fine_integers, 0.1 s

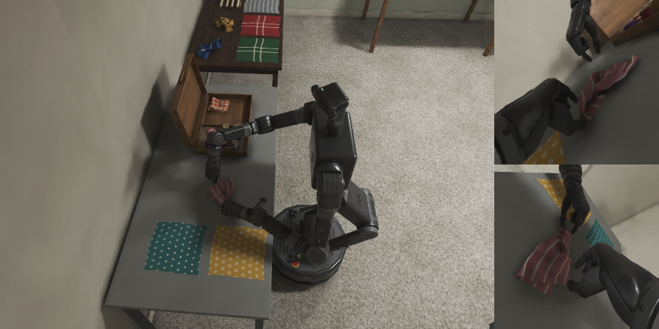R 554 15 882, 16 2 -99, -11 99 1, 16, tips 15 25 125, 15 69 126, 6 43 75, -10 40 66, -21 39 60. L 477 169 828, 45 -22 -87, -78 38 -50, 22, tips 15 -21 124, 15 -72 126, 7 -44 74, -10 -40 66, -21 -39 59. Base. Camera 286 1060 2336, 6 -62 -78, -100 -7 -2
55403,1490,88152,-1631,29761,240,1579,1463,2511,12463,1501,6857,12567,595,4324,7465,-961,4012,6614,-2128,3891,5951,47665,16933,82792,-14853,23703,-6340,2245,1506,-2059,12408,1470,-7230,12584,665,-4376,7389,-966,-4010,6608,-2147,-3881,5908,0,0,0

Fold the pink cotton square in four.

56162,2783,87135,-2783,29432,289,1612,1444,2458,12481,1465,6904,12569,581,4317,7467,-963,4013,6625,-2134,3897,5981,47667,16929,82792,-14847,23701,-6339,2248,1527,-2075,12408,1461,-7240,12581,661,-4371,7393,-971,-4008,6618,-2101,-3891,5885,-1,-8,4
